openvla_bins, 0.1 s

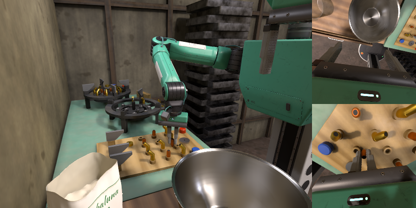R 68 150 738, 0 95 32, -97 -7 22, 13. L 228 -50 280, 1 95 32, -40 -29 87, 110. Base. Camera 420, 0 -95 -32

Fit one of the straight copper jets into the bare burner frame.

128 125 127 128 128 128 0 128 128 128 128 128 128 255 128 128 128
